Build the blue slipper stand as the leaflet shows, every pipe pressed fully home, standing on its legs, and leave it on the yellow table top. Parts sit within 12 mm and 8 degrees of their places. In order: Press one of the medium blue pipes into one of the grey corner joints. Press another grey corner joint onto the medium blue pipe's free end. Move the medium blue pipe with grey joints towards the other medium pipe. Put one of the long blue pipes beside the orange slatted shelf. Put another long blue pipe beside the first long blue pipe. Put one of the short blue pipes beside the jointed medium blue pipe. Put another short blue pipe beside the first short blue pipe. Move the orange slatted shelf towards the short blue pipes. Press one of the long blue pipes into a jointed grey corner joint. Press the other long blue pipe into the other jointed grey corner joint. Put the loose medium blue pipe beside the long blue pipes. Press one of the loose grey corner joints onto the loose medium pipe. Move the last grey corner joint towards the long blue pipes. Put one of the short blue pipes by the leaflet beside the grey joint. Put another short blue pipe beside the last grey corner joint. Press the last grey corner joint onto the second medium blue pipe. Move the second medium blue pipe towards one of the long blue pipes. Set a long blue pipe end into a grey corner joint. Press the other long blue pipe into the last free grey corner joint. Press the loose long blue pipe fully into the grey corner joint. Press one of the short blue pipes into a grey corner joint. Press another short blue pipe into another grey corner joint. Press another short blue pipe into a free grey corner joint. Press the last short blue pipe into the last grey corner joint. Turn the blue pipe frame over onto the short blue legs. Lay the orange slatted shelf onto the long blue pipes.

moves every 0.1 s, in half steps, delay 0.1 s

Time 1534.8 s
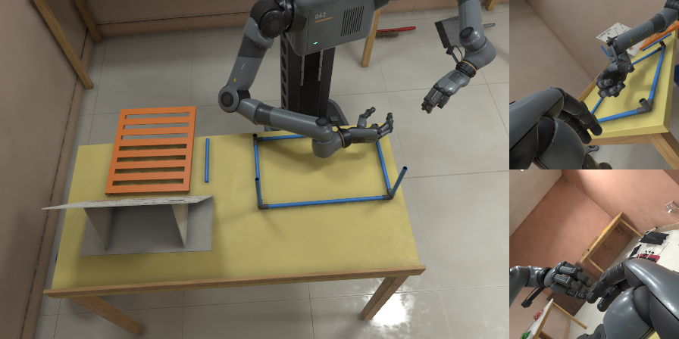C560 R589791467556502583583501444042t516517624i526575624m506576625r487540567e467790491 L632792475468591472569542559035t517479623i526428624m506428625r487460567e671752589

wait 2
R497500495
R492502488
R488502481
R483502477
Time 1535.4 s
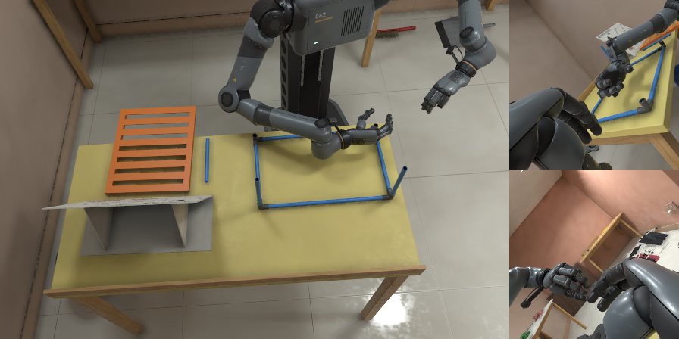C560 R588791464556502583583501444042t516517624i526576624m506576625r487540567e467790490 L632792475468591472569542559035t517479623i526428624m506428625r487460567e671752589

R482502476
R483504474
R486504480
R491500486
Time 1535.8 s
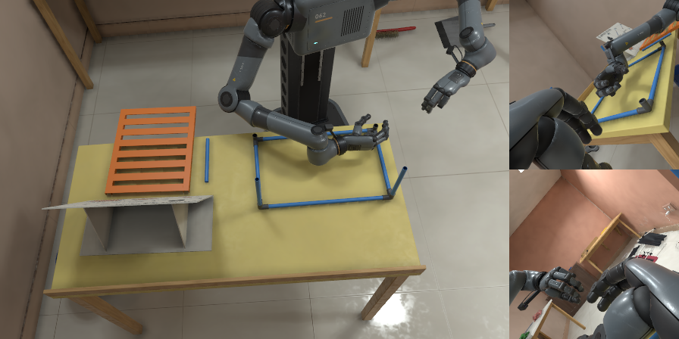C560 R584792459556502583583501444042t516517624i526576624m506576625r487540567e467789490 L632792475468591472569542559035t517479623i526428624m506428625r487460567e671752589

R495500493
hold
hold
hold
L503498503503498497500
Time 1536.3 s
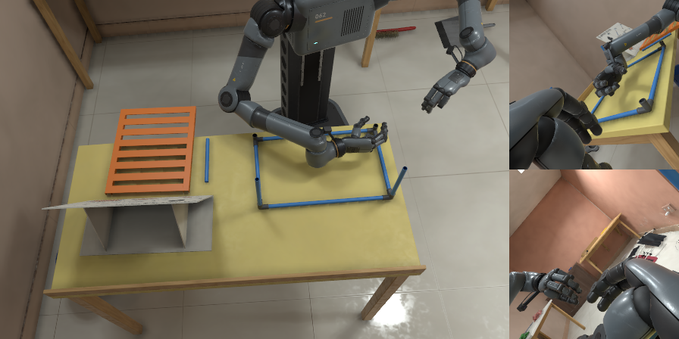C560 R583792458556502583583501444042t516517624i526576624m506576625r487540567e467789490 L632792475468591472569542559035t517479623i526428624m506428625r487460567e671752589

L507494504507496495500
L515490508509492492500
L522488512515488489500
L529484515519484485500
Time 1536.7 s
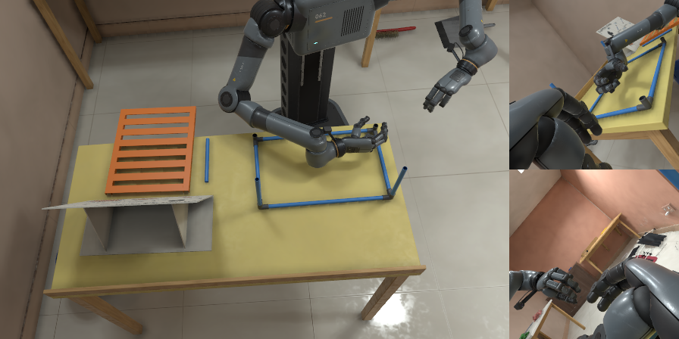C560 R583792458556502583583501444042t516517624i526576624m506576625r487540567e468789490 L635791476473593476567536565035t517479623i526428624m506428625r487460567e672746590

L532480515522482482500
L532480515524482482500
L532482515524482482500
L533482514524482482500
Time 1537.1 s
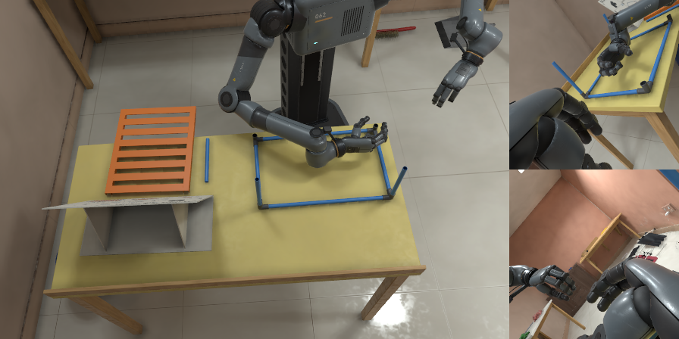C560 R583792458556502583583501444042t516517624i526576624m506576625r487540567e468789490 L642787480488599490561515578035t517479623i526428624m506428625r487460567e672735591

L533482514524482482500
L533482514522482482500
L534484517523482483500
L534488517525482484500
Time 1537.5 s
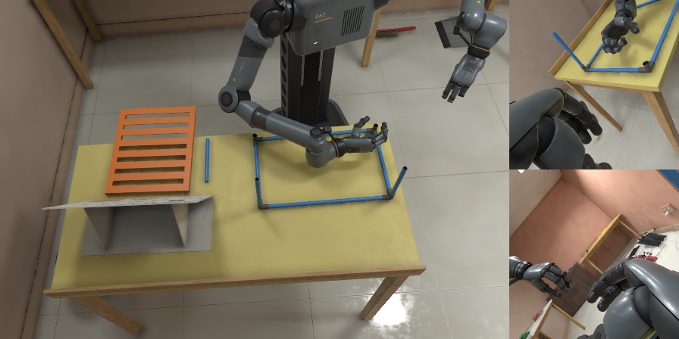C560 R583792458556502583583501444042t516517624i526576624m506576625r487540567e468789490 L650784484502600507550493586035t517479623i526428624m506428625r487460567e673730589

L535494515526482486500
L536500514528482487500
L536506514528482490500
L535508515529482491500
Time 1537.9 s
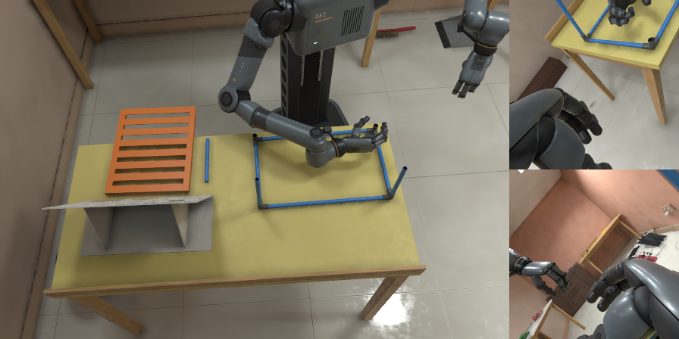C560 R583792458556502583583501444042t516517624i526576624m506576625r487540567e467789490 L658783488509596527536471589035t517479623i526428624m506428625r487460567e674723584

L535508515529482491500
L536508514529482491500
L536510514528482493500
L536510514528482493500
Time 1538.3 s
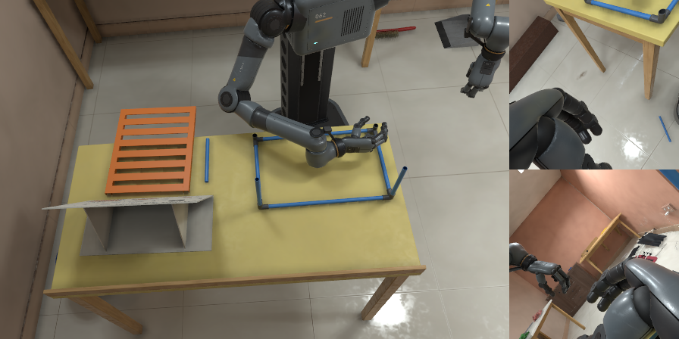C560 R583792458556502583583501444042t516517624i526576624m506576625r487540567e467789490 L666784492509587548522451584035t517479623i526428624m506428625r487460567e673714576

L538510515528482493500
L533508514525484493500
L528508511522488493500
L520504507515492495500
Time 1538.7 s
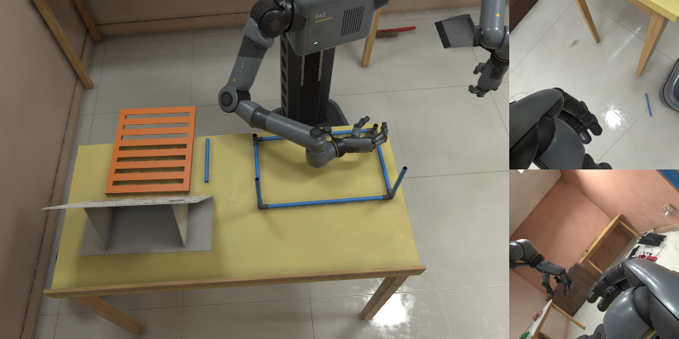C560 R583792458556502583583501444042t516517624i526576624m506576625r487540567e467789490 L673786496506575566509434575035t517479623i526428624m506428625r487460567e671705566

L513504506508494497500e498494485
L504502504504496498500e501502496
L501500501
hold
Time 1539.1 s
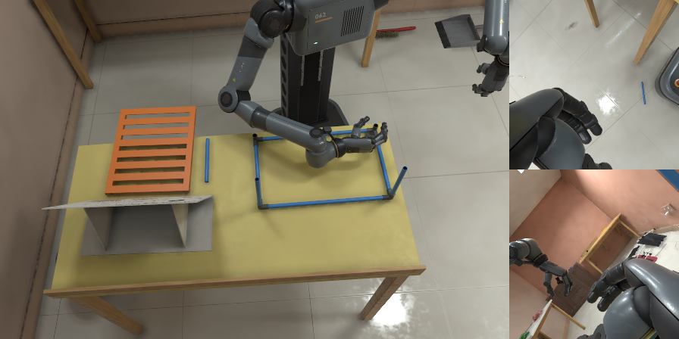C560 R583792458556502583583501444042t516517624i526576624m506576625r487540567e468789490 L676787497505571571505429570035t517479623i526428624m506428625r487460567e671704564

hold
hold
hold
R496496502497500500500 L500502500499498499500m500501500
R492492500490500499500 L499504499494494497500t500494499i500503500m500504499r500500499
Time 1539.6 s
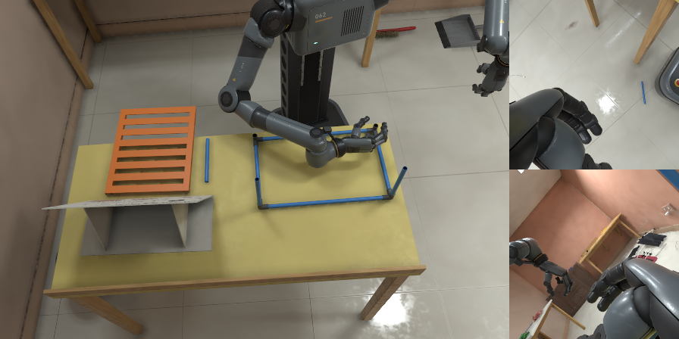C560 R583792458556502583583501444042t516517624i526576624m506576625r487540567e467789490 L676787497505571570505429571035t517479623i526428624m506428625r487460567e671704564

R483486501483498498500 L497506497488488495500t500499500i500501500m500501500r500501500
R476480503476498497500 L498508496483482492500t500493499i500504499m500504499r500500499
R469474502469498496500 L498512496478478491500t500501501i500500501m500499500r500500501
R466472502463496496500 L497514495475476489500i500499500
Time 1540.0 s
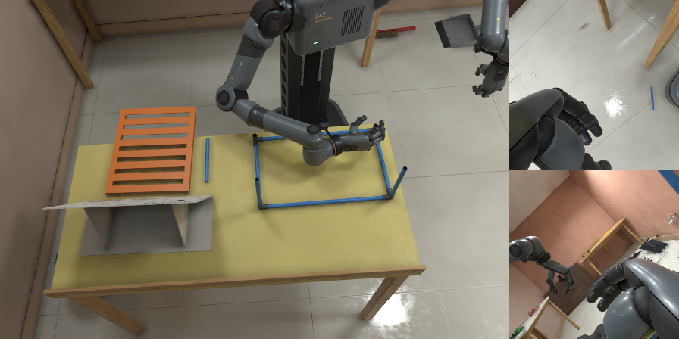C560 R579789459556514582583491445042t516517624i526576624m506576625r487540567e463787490 L675788496501577563494437577027t517475623i526431624m506431624r487460566e673710571

R466472502461496495500 L496516496475476489500
R465470503463498494500 L496516496474474490500
R463470502464498495500e471480506 L496516496474474490500
R465472503463496496500 L495514493475474489500
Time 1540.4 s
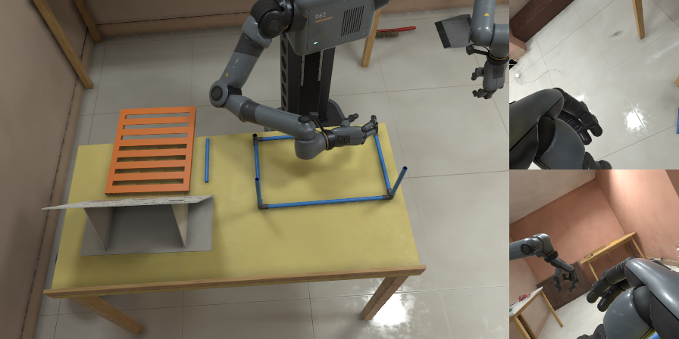C560 R572783459555534576583473452042t516517624i526576624m506576625r487540567e458783492 L674792494497588547474454585031t517477624i526429624m506429624r487460567e673719582

R465472503463496496500 L495514493475474489500
R465474503464496495500 L494516495475474489500
R465478503463496494500 L496516496475474489500
R465482503463498494500 L496518496474476490500
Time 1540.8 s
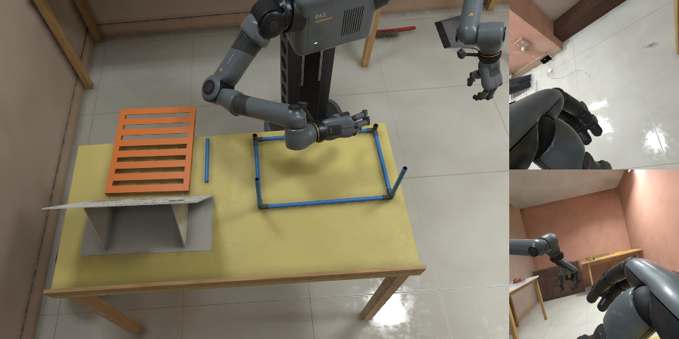C560 R564778459554552566583458464042t516517624i526576624m506576625r487540567e453780494 L673796492497596529454473584031t517477624i526429624m506429624r487460567e672725588

R463488505464498495500 L494518495472476489500e491530525
R463492505463496494500 L493518496475474489500e494534522
R465494503464496492500 L494516495475474489500e497524516
R465496503464496492500 L494518492475474489500
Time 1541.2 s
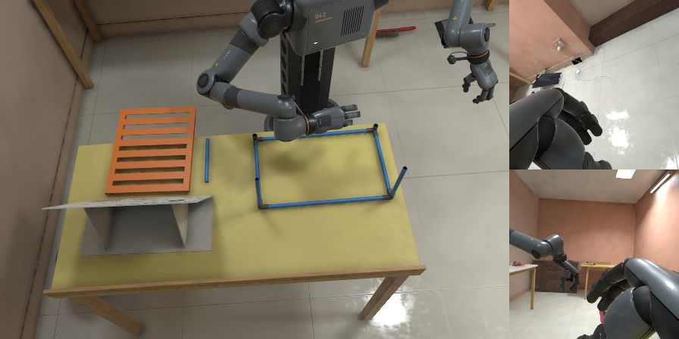C560 R556776459556566550581446479042t516517624i526576624m506576625r487540567e449780500 L672799490501599511437493577031t517477624i526429624m506429624r487460567e671731593

R463496505463496494500 L492526491477476490500
R465498506464498495500 L491534489480480490500
R469498505470498495500 L491542486485486492500
R473498503474498496500 L494548486488490495500e517490451
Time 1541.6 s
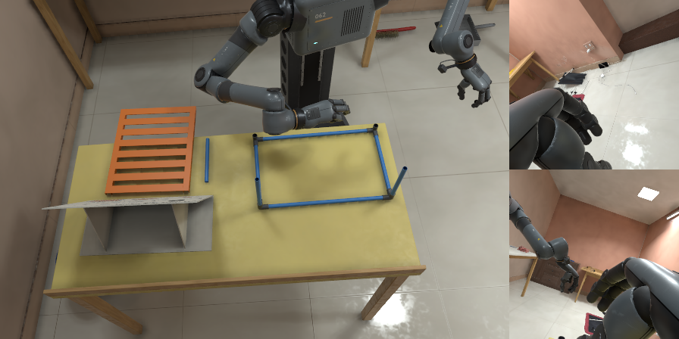C560 R549775460559574532579438497042t516517624i526576624m506576625r487540567e446781508 L671806487509600495425510565031t517477624i526429624m506429624r487460567e673729587

R476498503477498496500 L496556486493490496500e515542468
R476498503476496494500 L493576481494492497500
R476498506474496496500 L484596475497496497500
R482500502481498497500 L482598476499498499500
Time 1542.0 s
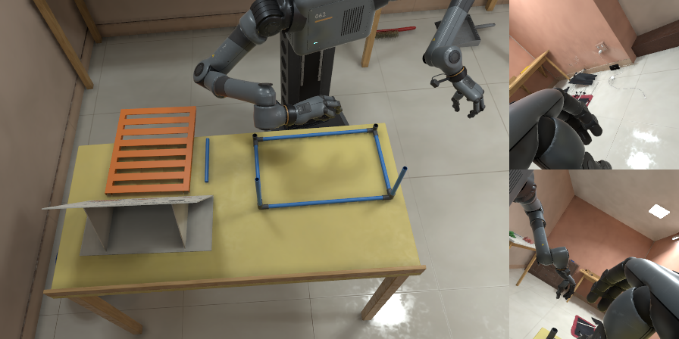C560 R543775460562576519576436510042t516517624i526576624m506576625r487540567e446782514 L670820483512599491421516559031t517477624i526429624m506429624r487460567e674748582

R489500501489500498500 L483584477499498499500
R493500499 L488560484499498499500
L492536491e492530488
Re494494497
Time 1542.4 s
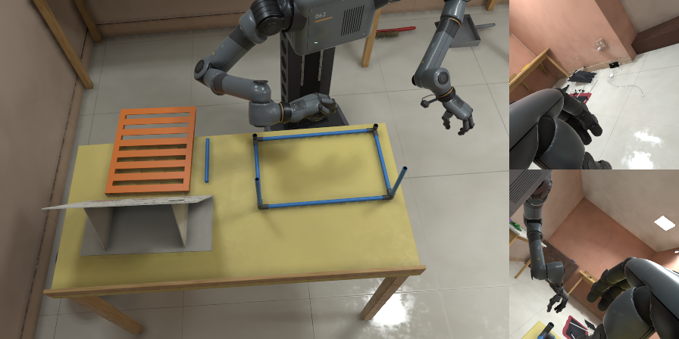C560 R541775460563577513575436515042t516517624i526576624m506576625r487540567e446783516 L667835479514599490420517558031t517477624i526429624m506429624r487460567e670764578

L500504500
hold
hold
B499500500
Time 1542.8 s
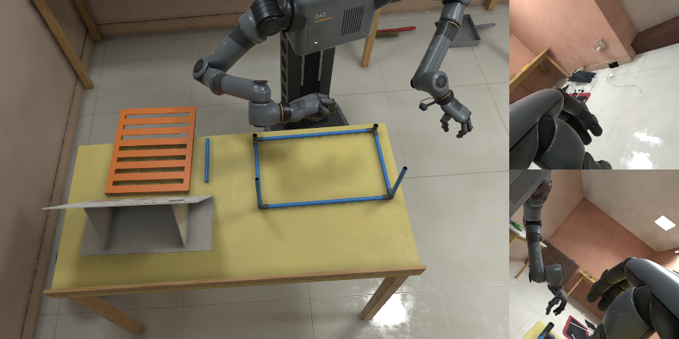C560 R541775460563577513575436515042t516517624i526576624m506576625r487540567e445782515 L666836478514599490420517558031t517477624i526429624m506429624r487460567e670764578

B493500500
B482500500
L500496503499500499500 B469500498
B458501493
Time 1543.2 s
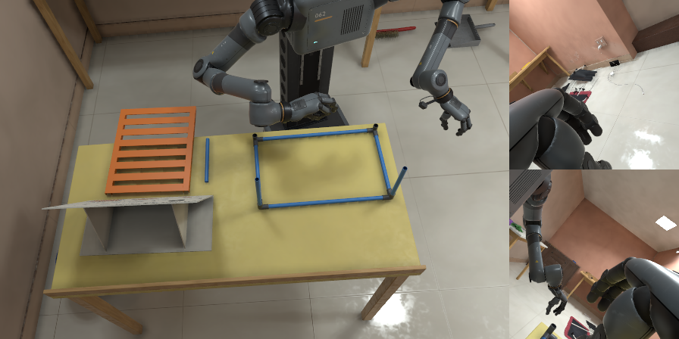C560 R541775464563577515575436516042t516517624i526576624m506576625r487540567e444782520 L666837484514599491420517557031t517477624i526429624m506429624r487460567e668764587

B448501491
B442501493
L499500501 B438501496
B436501496
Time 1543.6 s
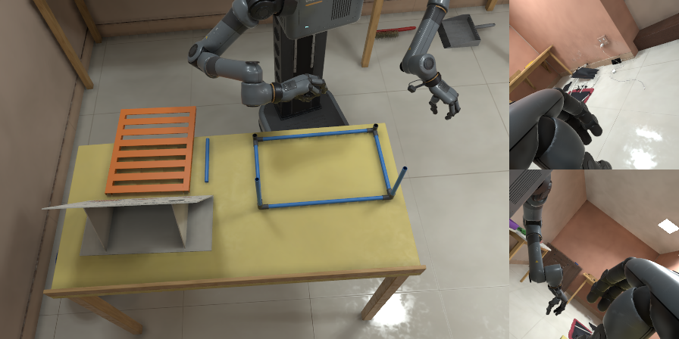C560 R533775486563577514575436516042t516517624i526576624m506576625r487540567e436782545 L659836506514598490420518558031t517477624i526429624m506429624r487460567e661764609

B437502497
B442502497
B449502499
B459501502
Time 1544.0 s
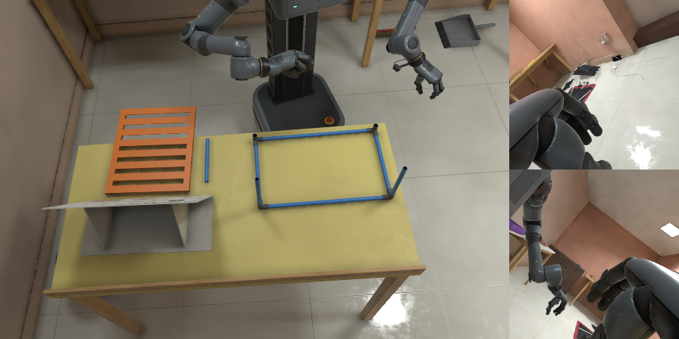C560 R524775512563576513575436515042t516517624i526576624m506576625r487540567e428782570 L650836530514598489421518558031t517477624i526429624m506429624r487460567e654764632

B470501503
B482501502
hold
R501502496
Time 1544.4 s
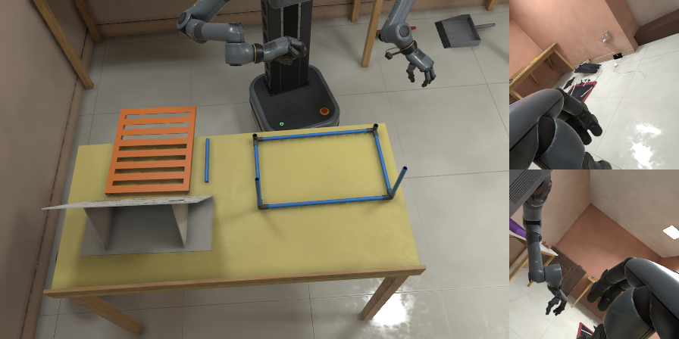C560 R521775523563577513575436515042t516517624i526576624m506576625r487540567e426782578 L647836541514598489421518558031t517477624i526429624m506429624r487460567e651764641

hold
hold
hold
hold
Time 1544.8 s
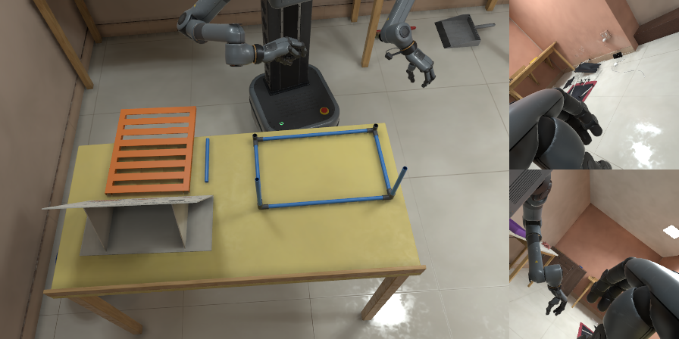C560 R522775522563577513575436515042t516517624i526576624m506576625r487540567e426782578 L647836541514598490420518558031t517477624i526429624m506429624r487460567e651764641

hold
B500500500
R500502500 L500502500
R500508500e500508500 L500508500e500508500
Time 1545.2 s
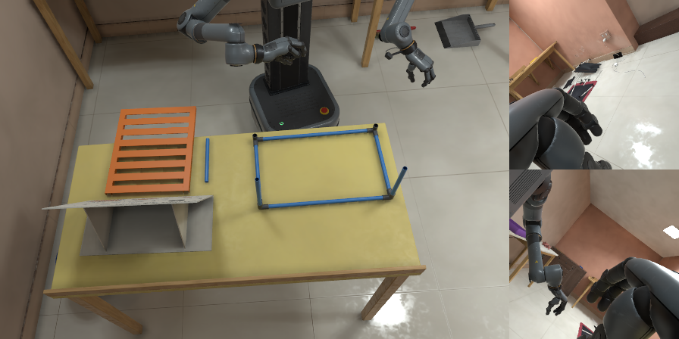C560 R522775522563577513575436515042t516517624i526576624m506576625r487540567e426782578 L647836541514598490420518558031t517477624i526429624m506429624r487460567e651764641

R500514500e500516500 L500514500e500516500
R500520500e500522500 L500522500e500522500
R500526500e500528500 L500526500e500526500
R500534500e500536500 L500532500e500534500
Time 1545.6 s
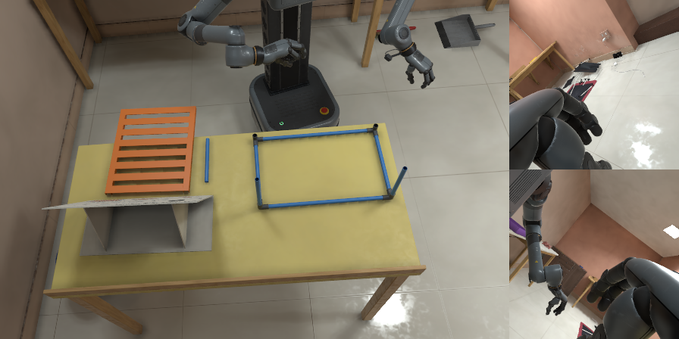C560 R522779522563577513575436515042t516517624i526576624m506576625r487540567e426786578 L647840541514598490420518558031t517477624i526429624m506429624r487460567e651768641

R500540500e500540500 L500540500e500540500
R500544500e499542501 L500546500e500544500
R500550500e500544503 L500550500e497546500
R500550500e502544504 L499550501e497548500
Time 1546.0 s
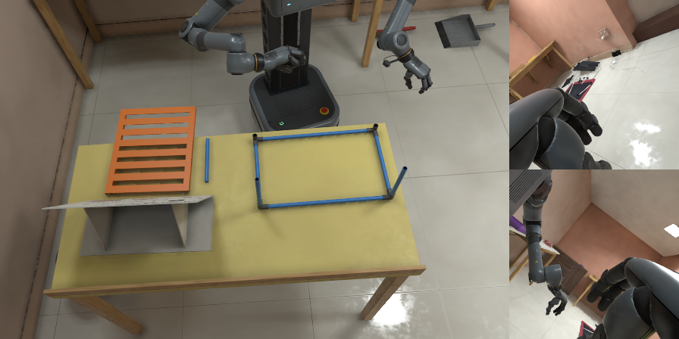C560 R522788522563577513575436515042t516517624i526576624m506576625r487540567e426795578 L647849541514598490420518558031t517477624i526429624m506429624r487460567e651778641

R500542500e501540501 L499542501e500542500
R500538500e500538500 L500538500e500538500
R500538500e500538500 L500538500e500538500
R500538500e499538499 L500536500e500538500
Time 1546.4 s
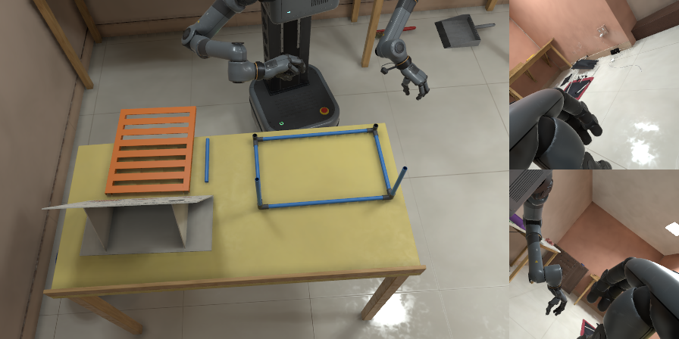C560 R522797522563576513575436515042t516517624i526576624m506576625r487540567e426804578 L647859541514598490420518558031t517477624i526429624m506429624r487460567e651787641

R500538500e499540499 L500538500e500540500
R499540501e500542500 L500542500e500542500
R499544501e501542501 L500544500e500544500
R500542500e500542500 L500540500e500540500
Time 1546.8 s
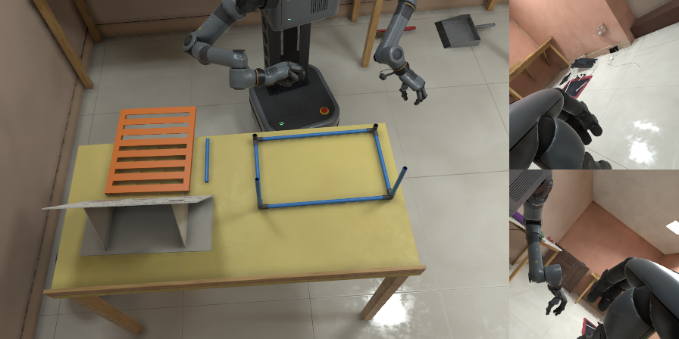C560 R522806522563577513575436515042t516517624i526576624m506576625r487540567e426813578 L647868541514598490420518558031t517477624i526429624m506429624r487460567e651796641

R500542500e500542500 L500542500e500542500
R500540500e499542499 L500542500e500542500
R500542500e500542500 L500542500e500542500
R500542500e500540500 L500540500e500540500
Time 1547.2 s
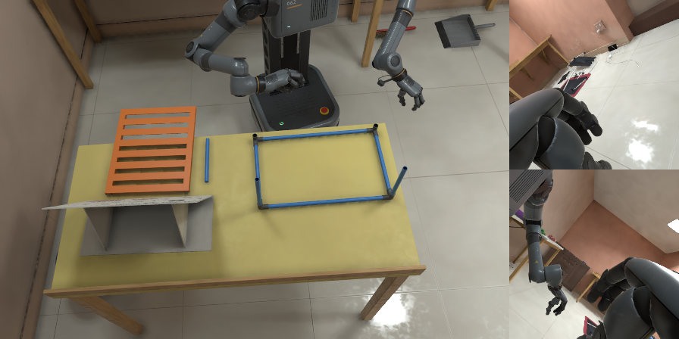C560 R522815522563577513575436515042t516517624i526576624m506576625r487540567e426822578 L647877541514598490420518558031t517477624i526429624m506429624r487460567e651805641

R500540500e500540500 L500540500e500540500
R500538500e500540500 L500540500e500540500
R500540500e500540500 L500540500e500540500
R500540500e500540500 L500540500e500540500
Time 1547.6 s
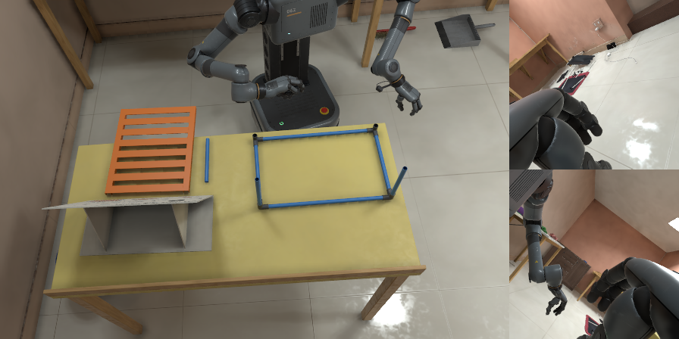C560 R522824522563576513575436515042t516517624i526576624m506576625r487540567e426831578 L647886541514598490420518558031t517477624i526429624m506429624r487460567e651814641

R500540500e500540500 L500538500e500540500
R500538500e500540500 L500538500e500540500
R500538500e500540500 L500540500e500540500
R500538500e499540499 L500540500e500540500
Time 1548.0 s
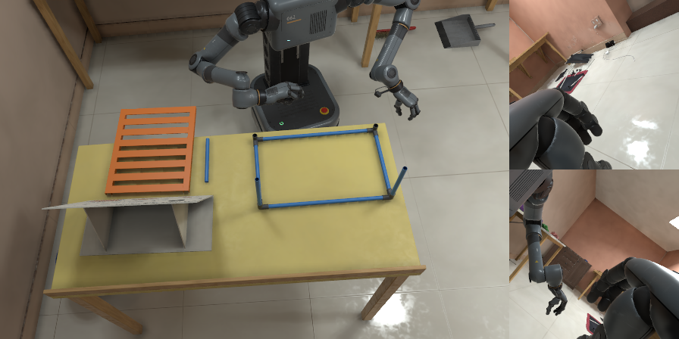C560 R522833522563576513575436515042t516517624i526576624m506576625r487540567e426840578 L647894541514598490420518558031t517477624i526429624m506429624r487460567e651822641

R500542500e500542500 L500542500e500542500
R500542500e500542500 L500540500e500540500
R500542500e500540500 L500540500e500540500
R500540500e500540500 L500540500e500540500
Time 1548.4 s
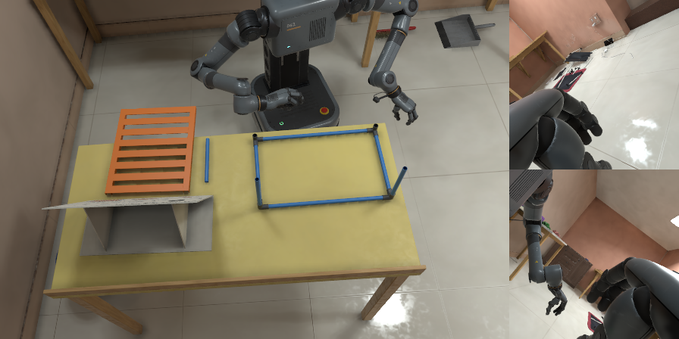C560 R522842522563576513575436515042t516517624i526576624m506576625r487540567e426848578 L647903541514598490420518558031t517477624i526429624m506429624r487460567e651831641

R500540500e500540500 L500540500e500540500
R500538500e500540500 L500538500e500540500
R500538500e499540499 L500538500e500540500
R500540500e500540500 L499542501e500542500
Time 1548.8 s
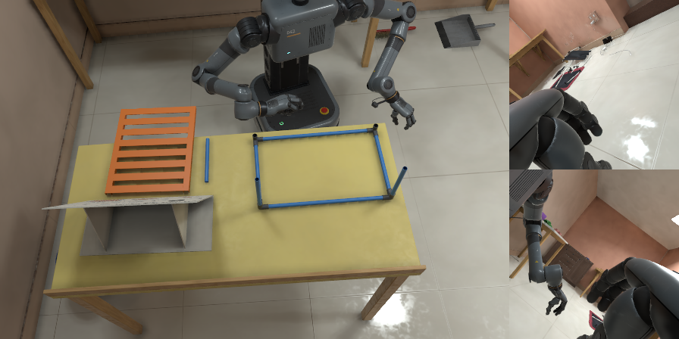C560 R522851522563576513575436515042t516517624i526576624m506576625r487540567e426857578 L647912541514598490420518558031t517477624i526429624m506429624r487460567e651840641

R500540500e500540500 L500542500e500540500
R500542500e500540500 L500542500e500540500
R500540500e500540500 L500540500e500540500
R500540500e500540500 L500538500e500540500
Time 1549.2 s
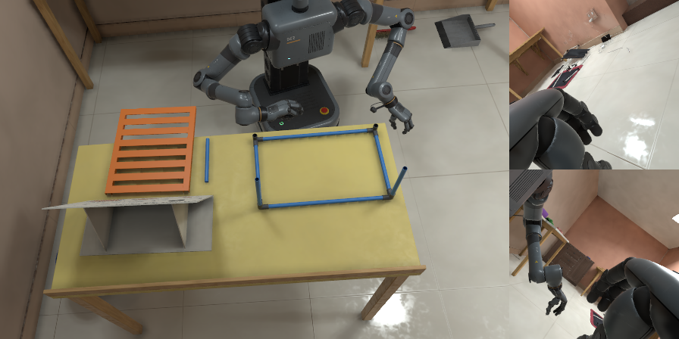C560 R522859522563577513575436515042t516517624i526576624m506576625r487540567e426866578 L647921541514598490420518558031t517477624i526429624m506429624r487460567e651849641

R500538500e500540500 L500538500e500538500
R500538500e500540500 L500538500e500538500
R500540500e500540500 L500540500e500540500
R500536500e499538499 L500536500e501538501
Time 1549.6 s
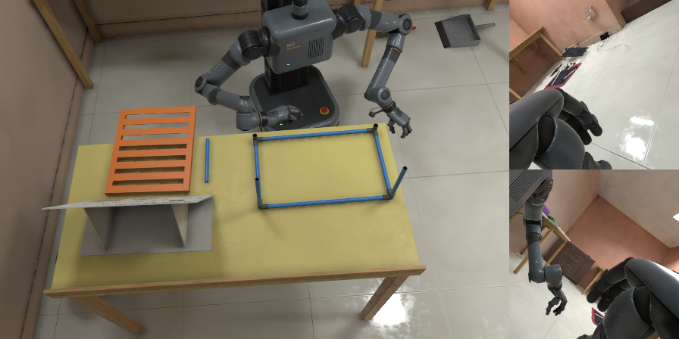C560 R522868522563576513575436515042t516517624i526576624m506576625r487540567e426875578 L647929541514598490420518558031t517477624i526429624m506429624r487460567e651857641

R500530500e498538496 L500530500e503534500
R500524500e498534496 L500524500e503528500
R499518501e499522499 L500518500e501520501
R500510500e500510500 L500510500
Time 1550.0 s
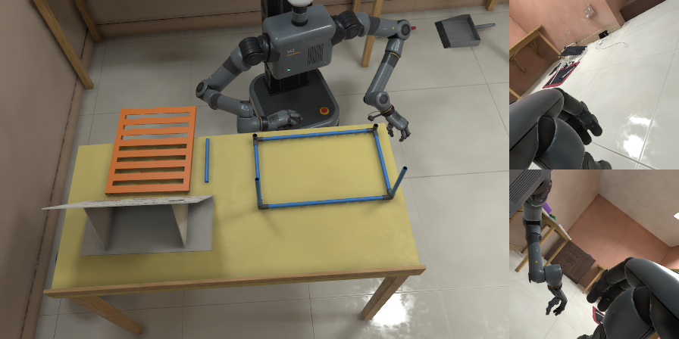C560 R522874522563577513575436515042t516517624i526576624m506576625r487540567e426881577 L647936541514598490420518558031t517477624i526429624m506429624r487460567e651863641

hold
R500502500
hold
hold
R500502500 L500502500
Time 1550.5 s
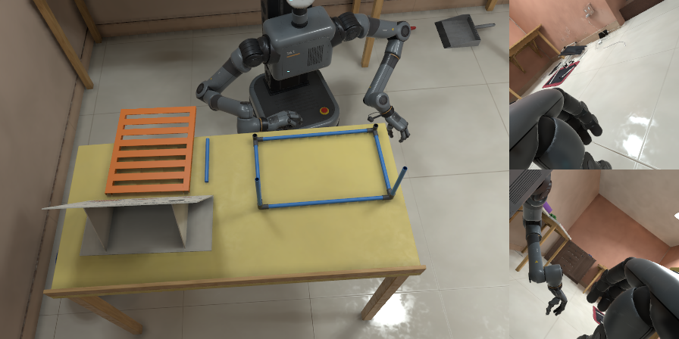C560 R522875522563577513575436515042t516517624i526576624m506576625r487540567e426882578 L647936541514598490420518558031t517477624i526429624m506429624r487460567e651864641

R500512500e500512500 L500510500e500510500
R500526500e500526500 L500526500e500526500
R500540500e500538500 L500542500e500540500
R500550500e500544503 L500552500e497548500
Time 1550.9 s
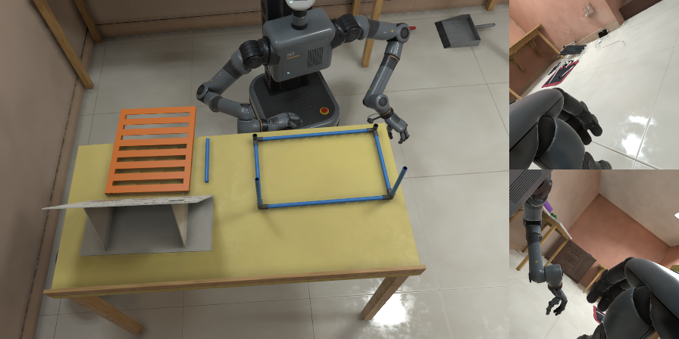C560 R522880522563577513575436515042t516517624i526576624m506576625r487540567e426886578 L647942541514598490420518558031t517477624i526429624m506429624r487460567e651869641

R500554500e502546504 L500552500e497548500
R500544500e501542501 L500544500e499542501
R500540500e500540500 L500540500e500540500
R500540500e500540500 L499540501e500540500
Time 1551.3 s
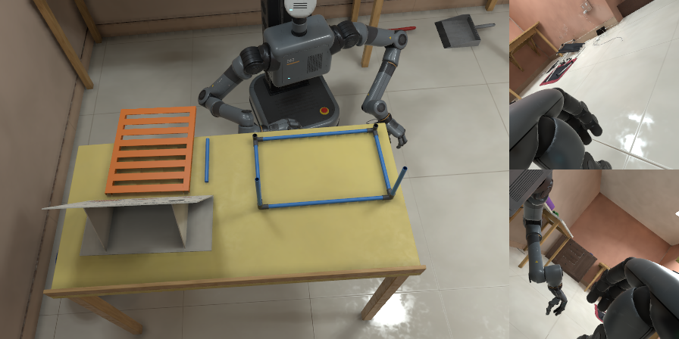C560 R522890522563576513575436515042t516517624i526576624m506576625r487540567e426896578 L647952541514598490420518558031t517477624i526429624m506429624r487460567e651878641

R500538500e499540499 L500538500e500538500
R500532500e499538499 L500534500e501536501
R500522500e498532496 L500522500e504528501
hold
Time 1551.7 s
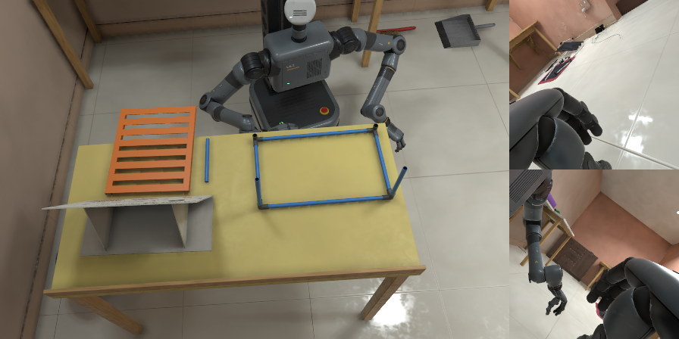C560 R522897522563577513575436515042t516517624i526576624m506576625r487540567e426904578 L647959541514598489420518558031t517477624i526429624m506429624r487460567e651886641

hold
hold
hold
hold
L494506495501500501500
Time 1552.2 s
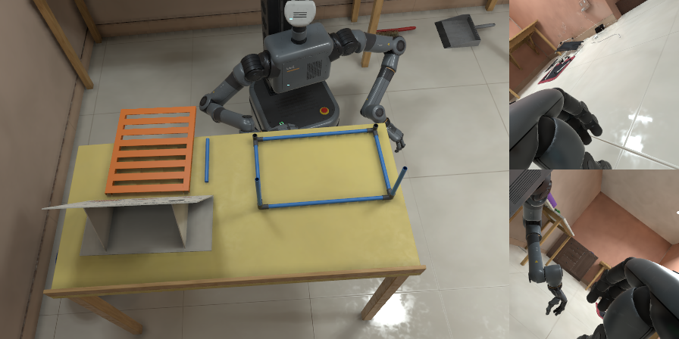C560 R522897522563577513575436515042t516517624i526576624m506576625r487540567e426904578 L647959541514598490420518558031t517477624i526429624m506429624r487460567e651886641

L482514487503500503500
L465526477503500505500
L450536466505500507500
L437544457508500509500
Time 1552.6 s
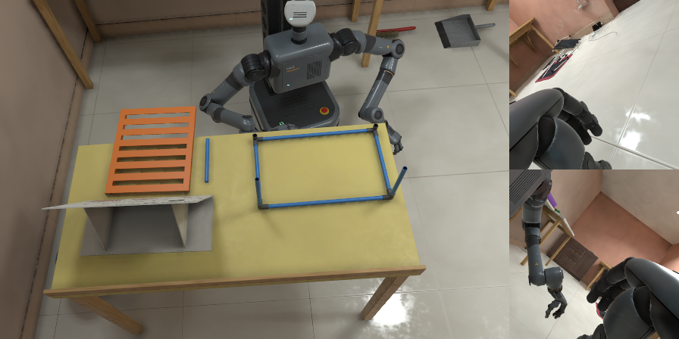C560 R522897522563577513575436515042t516517624i526576624m506576625r487540567e426904578 L642963537511599492420514558031t517477624i526429624m506429624r487460567e648895635

L429550453509500511500e468562439
L429552453508500512500e467554438
L437552457506500511500
L451552467506500508500
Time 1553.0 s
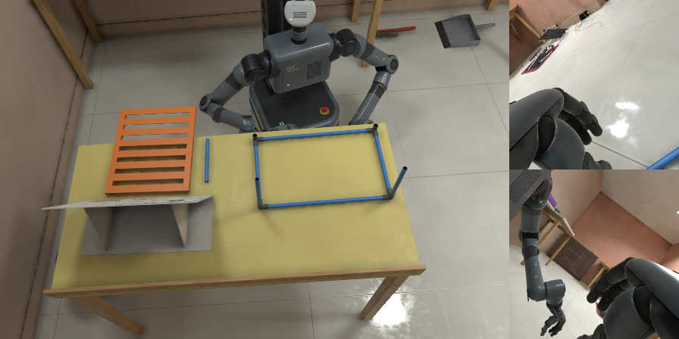C560 R522897522563577513575436515042t516517624i526576624m506576625r487540567e426904578 L627974527503600498419504559031t517477624i526429624m506429624r487460567e641907623

L466552478503500505500
L482546490
L493538496
L500528500
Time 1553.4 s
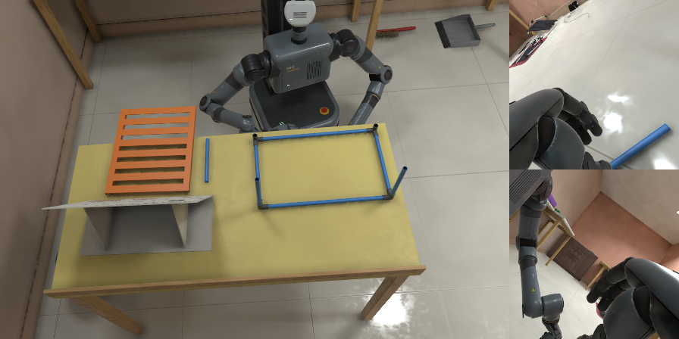C560 R522897522563577513575436515042t516517624i526576624m506576625r487540567e426904578 L621984523500600500419500559031t517477624i526429624m506429624r487460567e635912618

L501518501
L500508500
hold
hold
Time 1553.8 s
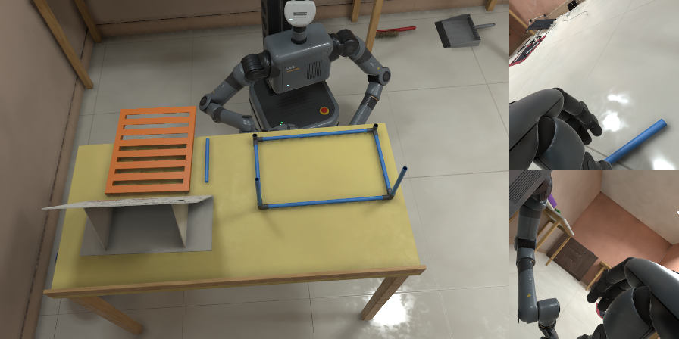C560 R522897522563577513575436515042t516517624i526576624m506576625r487540567e426904578 L621988523500600500419500559031t517477624i526429624m506429624r487460567e635913618

hold
L501506499
L504516496
L506528490e496502486
L509538487
